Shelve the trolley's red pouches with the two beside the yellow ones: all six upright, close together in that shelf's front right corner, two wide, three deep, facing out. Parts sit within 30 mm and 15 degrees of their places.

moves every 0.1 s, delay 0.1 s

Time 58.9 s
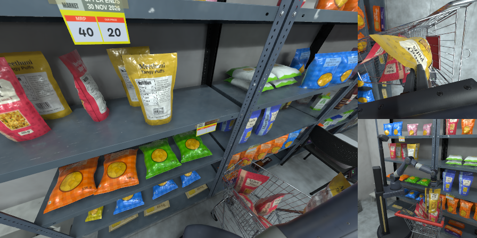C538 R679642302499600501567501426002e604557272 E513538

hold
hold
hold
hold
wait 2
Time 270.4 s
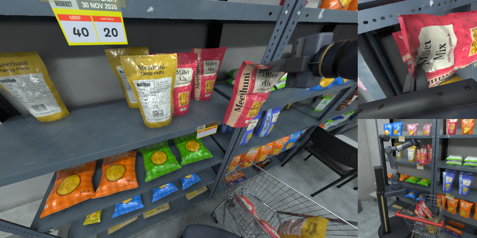C538 R567526352463531588512595472002e538532237 E513538

hold
hold
hold
hold
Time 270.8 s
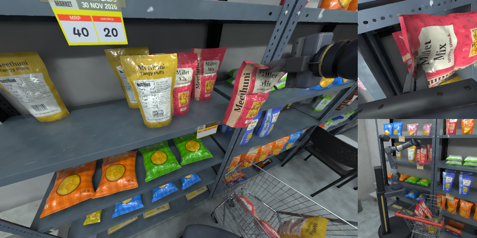C538 R567526352463531588512595472002e538532237 E513538

hold
hold
hold
hold
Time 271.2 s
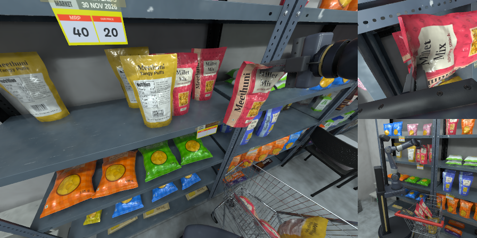C538 R567526352463531588512595472002e538532237 E513538

hold
hold
hold
hold
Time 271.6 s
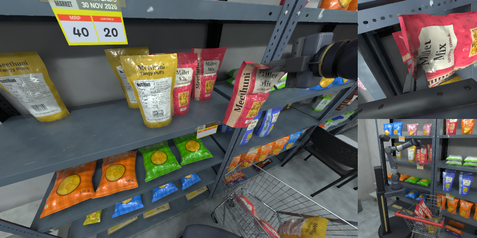C538 R567526352463531588512595472002e538532237 E513538

hold
hold
hold
hold
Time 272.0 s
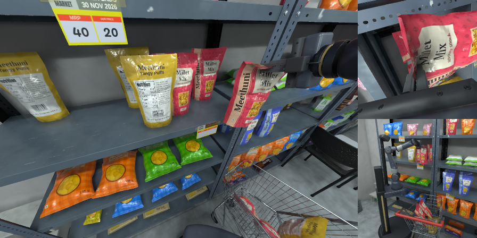C538 R567526352463531588512595472002e538532237 E513538

hold
hold
hold
hold
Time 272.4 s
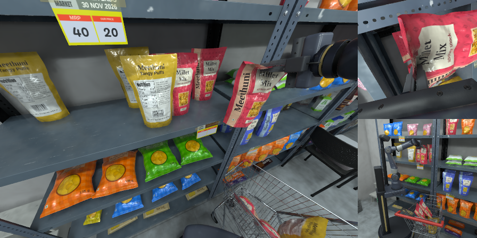C538 R567526352463531588512595472002e538532237 E513538

hold
hold
hold
hold
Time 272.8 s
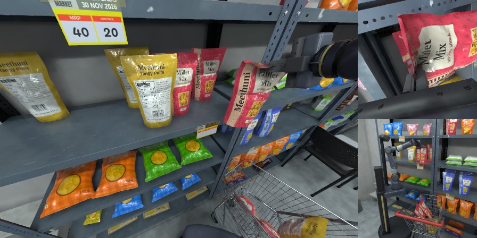C538 R567526352463531588512595472002e538532237 E513538

hold
hold
hold
hold
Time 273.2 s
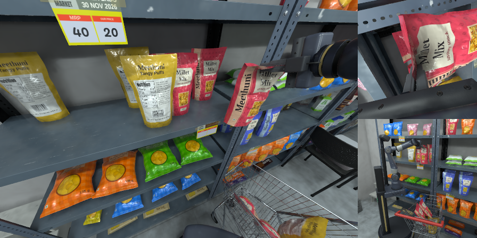C538 R567526352463531588512595472002e538532237 E513538

hold
hold
hold
hold
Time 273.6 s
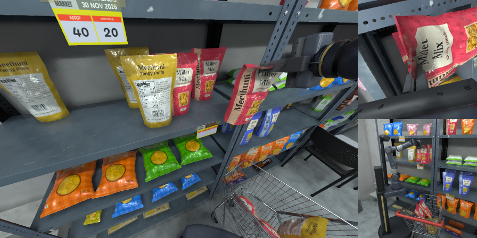C538 R567526352463531588512595472002e538532237 E513538

hold
hold
hold
hold
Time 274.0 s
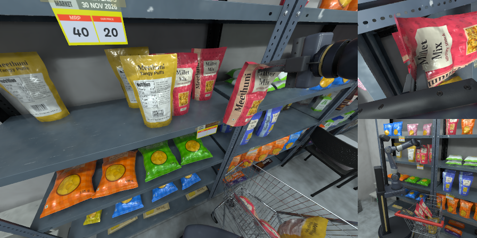C538 R567526352463531588512595472002e538532237 E513538

hold
hold
hold
hold
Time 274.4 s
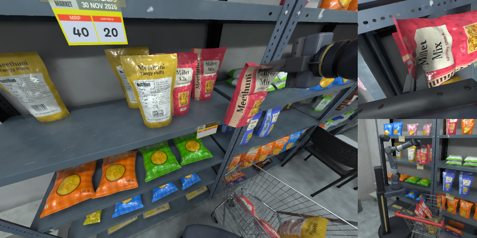C538 R567526352463531588512595472002e538532237 E513538

hold
hold
hold
hold
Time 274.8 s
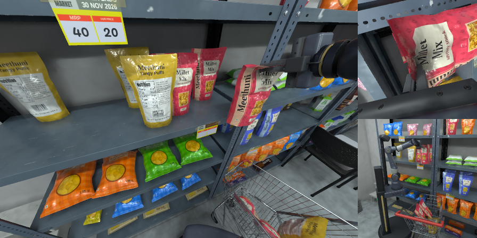C538 R567526352463531588512595472002e538532237 E513538

hold
hold
hold
hold
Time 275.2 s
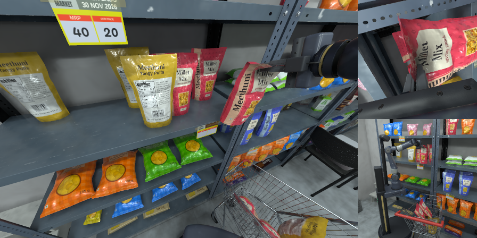C538 R567526352463531588512595472002e538532237 E513538

hold
hold
hold
hold
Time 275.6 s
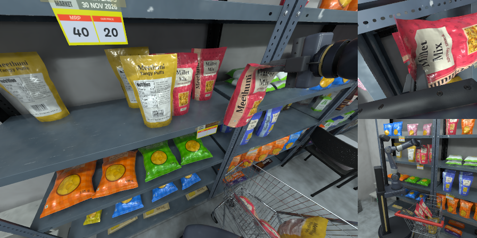C538 R567526352463531588512595472002e538532237 E513538

hold
hold
hold
hold
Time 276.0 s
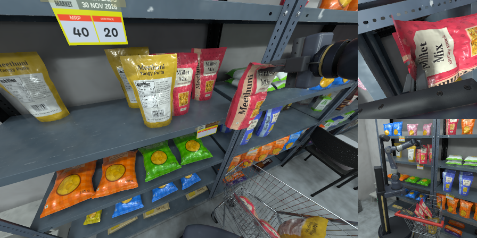C538 R567526352463531588512595472002e538532237 E513538

hold
hold
hold
hold
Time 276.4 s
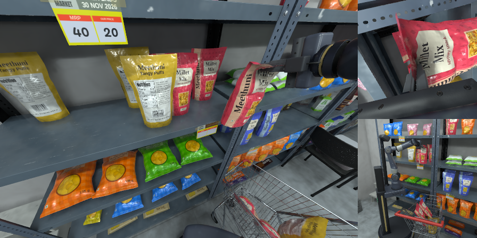C538 R567526352463531588512595472002e538532237 E513538

hold
hold
hold
hold
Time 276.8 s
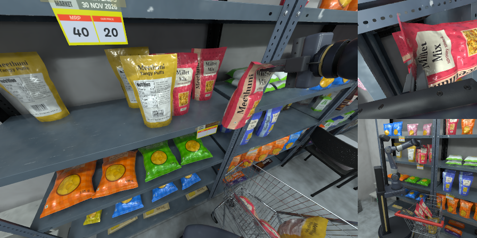C538 R567526352463531588513595472002e538532237 E513538

hold
hold
hold
hold
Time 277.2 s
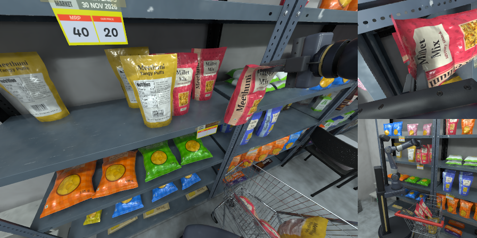C538 R567526352463531588512595472002e538532237 E513538

hold
hold
hold
hold
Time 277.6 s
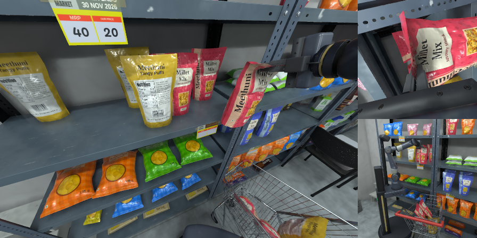C538 R567526352463531588512595472002e538532237 E513538

hold
hold
hold
hold
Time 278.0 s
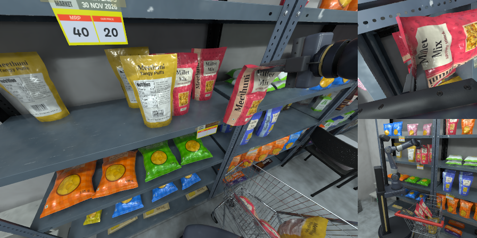C538 R567526352463531588512595472002e538532237 E513538

hold
hold
hold
hold
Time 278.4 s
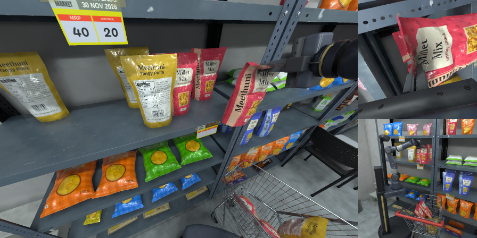C538 R567526352463531588512595472002e538532237 E513538

hold
hold
hold
hold
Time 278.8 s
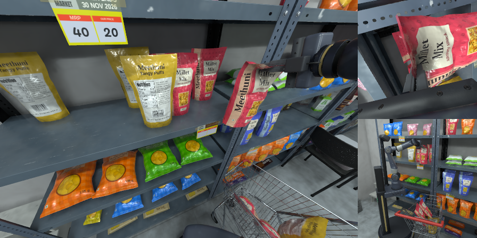C538 R567526352463531588512595472002e538532237 E513538

hold
hold
hold
hold
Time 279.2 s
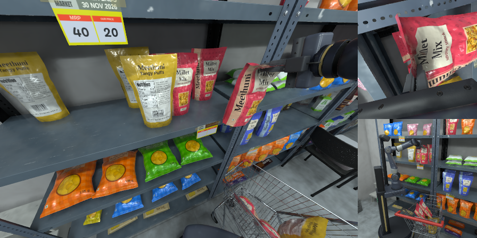C538 R567526352463531588512595472002e538532237 E513538

hold
hold
hold
hold
